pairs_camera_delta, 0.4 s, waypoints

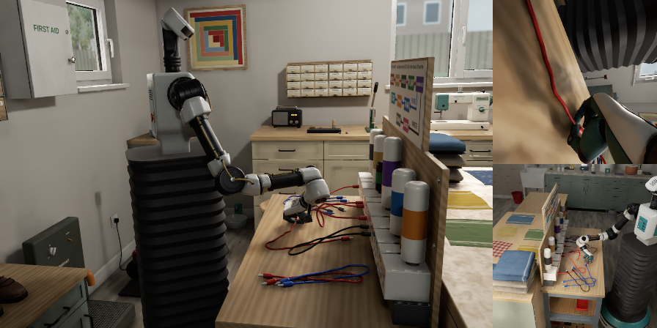R 197 233 1629, 23 66 71, -93 -7 36, 0, tips 19 40 104, 19 52 105, 7 44 66, -10 40 59, -21 39 53. Base. Camera 593, -4 -97 -22

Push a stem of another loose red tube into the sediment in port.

position x=-1 y=-18 z=-3 rotation rx=+0.0 ry=+0.0 rz=+0.1 thumb thumb_x=+3 thumb_y=+24 thumb_z=-18 index index_x=+5 index_y=-23 index_z=-17 middle middle_x=+0 middle_y=+1 middle_z=-2 ring ring_x=+0 ring_y=+2 ring_z=-2 little little_x=+0 little_y=+1 little_z=-1 | base forward=+0 left=+0 turn_left=+0.0
